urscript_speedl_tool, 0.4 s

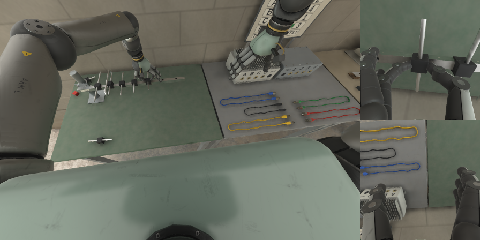R 286 355 400, -1 100 1, -99 -1 -14, 126, tips 0 -75 145, 23 74 147, 0 74 147, -23 74 147. L -201 553 547, 6 100 3, -99 6 -14, 24, tips 0 21 143, 23 -79 145, 0 -21 145, -23 -77 145. Base. Camera 703, 0 90 44, 100 0 0

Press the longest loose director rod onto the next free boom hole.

speedl(in_tool([-0.001, 0.000, 0.000, 0.00, 0.00, 0.00]), a=5) # right
rq_move(0) # right
set_thumb([0.000, 0.000, 0.000]) # right
set_index([0.000, 0.000, 0.000]) # right
set_middle([0.000, 0.000, 0.000]) # right
set_ring([0.000, 0.000, 0.000]) # right
speedl(in_tool([-0.001, 0.001, 0.010, 0.00, 0.00, 0.00]), a=5) # left
rq_move(236) # left
set_thumb([0.000, 0.000, 0.000]) # left
set_index([0.000, 0.000, 0.000]) # left
set_middle([0.000, 0.000, 0.000]) # left
set_ring([0.000, 0.000, 0.000]) # left
set_base([0.000, 0.000, 0.000])
